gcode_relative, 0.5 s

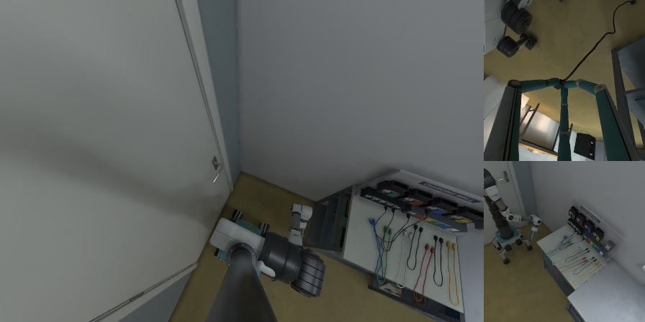R 210 -369 504, -53 -14 -84, 28 -96 -2, 4, tips 0 -17 197, 2 3 198, -4 2 200. Base. Camera 34 18 1942, 38 18 -91, 41 -91 0

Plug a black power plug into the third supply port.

G91 G1 X59.3 Y11.2 Z55.2 A0.7 B-1.3 C19.7 S84.3
M100 (thumb) 0.0 13.2 -9.2
M100 (index) -13.7 -7.9 -16.2
M100 (middle) 13.1 -7.2 -16.9
